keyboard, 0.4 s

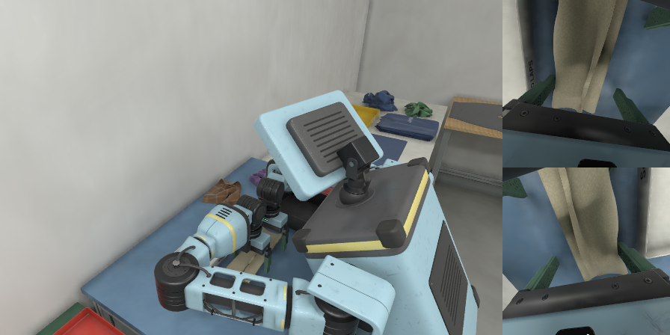R 54 796 869, -1 100 -1, -84 0 55, 108. L -7 796 773, 0 100 -1, 84 0 -55, 108. Base. Camera 821, 0 50 86, 100 1 0

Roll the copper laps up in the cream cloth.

R> d4 r9 s3 x1 L> d4 r9 s3 x1
